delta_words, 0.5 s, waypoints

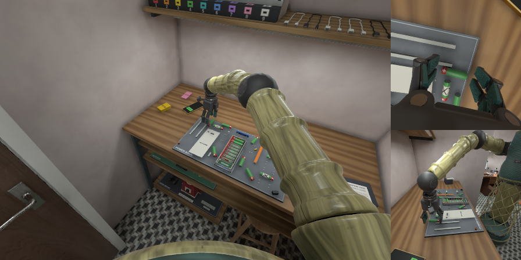R 88 743 892, 0 100 0, 60 0 80, 78. Base. Camera 796, 0 69 72, 100 0 0

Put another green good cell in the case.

R right 1 down 13 B500500500
